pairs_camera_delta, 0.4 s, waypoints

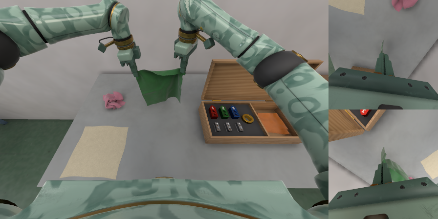R 85 -179 489, 1 58 82, -52 70 -49, 2. L -131 -167 508, 10 58 81, 1 -81 58, 2. Base. Head 0 54. Camera 593, 0 -58 -81

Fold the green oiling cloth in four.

R: position x=+1 y=+0 z=+14 rotation rx=+0.2 ry=-1.0 rz=-1.4 grip=-2 | L: position x=-2 y=-12 z=-3 rotation rx=+0.4 ry=-4.5 rz=+3.3 grip=-2 | head pan=-0.1 tilt=+0.0
